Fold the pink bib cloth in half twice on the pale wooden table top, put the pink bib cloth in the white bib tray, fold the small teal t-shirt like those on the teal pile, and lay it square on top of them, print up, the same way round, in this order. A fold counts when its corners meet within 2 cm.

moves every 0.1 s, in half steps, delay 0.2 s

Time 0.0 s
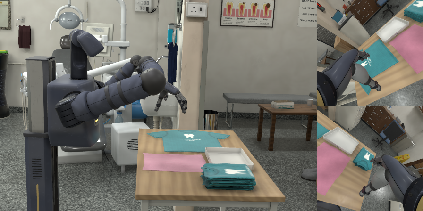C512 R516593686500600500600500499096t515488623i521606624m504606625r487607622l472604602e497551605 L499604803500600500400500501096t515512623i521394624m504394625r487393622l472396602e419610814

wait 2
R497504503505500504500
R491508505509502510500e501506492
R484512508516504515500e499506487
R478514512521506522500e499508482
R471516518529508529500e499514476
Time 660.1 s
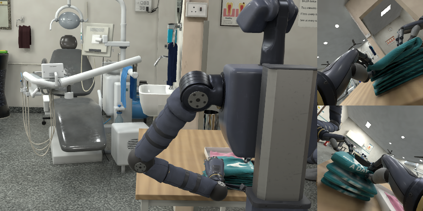C512 R605650683421562504438421503000t517540625i522556627m504552628r488547622l473549609e680614614 L566650656505548588497588452021t515469624i521434625m504433625r487434622l472433609e489618593

hold
Li500499500r500501500
Lt501495499i500502499m500502499r500505500l500505500
Lt501488498i500505499m500504499
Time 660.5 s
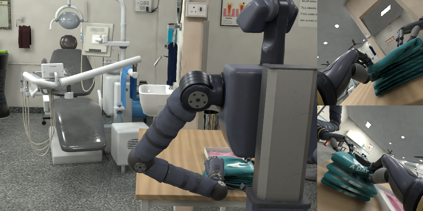C512 R605650683421562504438421503000t517540625i522556627m504552628r488547622l473549609e680614614 L566650656504548587497588452026t515474624i521434625m504434626r487434622l472432609e489618593

Lt502481495i500509498m500505498
L499500502t502483495i500508498
Lt501493498i500505499m500503499r500502500l500502500
Lt500502501i500501500m500501500r500502500l500502500
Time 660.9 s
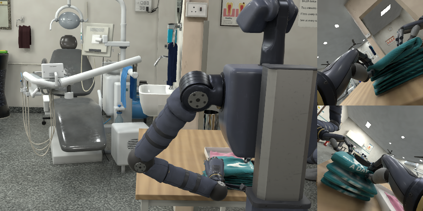C512 R605650683421562504438421503000t517540625i522556627m504552628r488547622l473549609e680614614 L566651656504548587497587452004t516458620i521440624m504439624r487439622l472437609e489618593

Lt499506503i500499501m500500501r500502500l500502500
L500498496t499506503r500502500l500502500
L500498489t499505502r500502500l500502500
L498498484r500502500l500502500
L499494480t500502500m500501500r500502500l500502500
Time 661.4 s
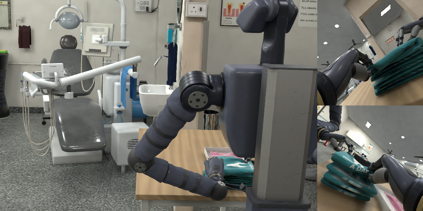C512 R605650683421562504438421503000t517540625i522556627m504552628r488547622l473549609e680614614 L566650656504548587497588452010t515464623i521439625m504439625r487441622l472440609e489618592

L500492478
L498490478t500505501i500497501m500497501r500496500l500497500e494496498
L498488480496500500500t500507501i500495501m500495501r500491500l500492500
L499486482489500500500t500506501r500491500l500492500
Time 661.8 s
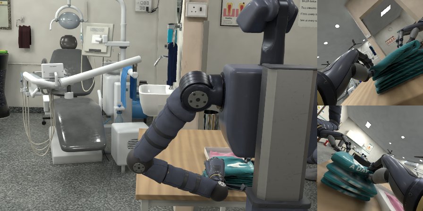C512 R605650683421562504438421503000t517540625i522556627m504552628r488547622l473549609e680614614 L566649651504548587497587452012t515466623i521439625m504440625r487443622l472442609e487618591

L499484480487500499500l500493500
L499482480487500499500t500501500
L498482484487500501500
L498484488488500502500
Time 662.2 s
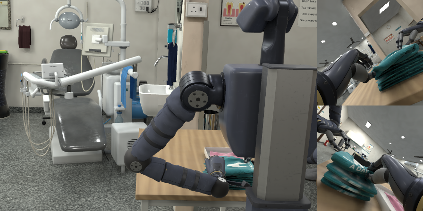C512 R605650683421562504438421503000t517540625i522556627m504552628r488547622l473549609e680614614 L566646647505555583497584445023t515472624i521434626m504435626r487434622l472433609e485617589

L500488494493500501500
L500494496496500500500
hold
L500498500
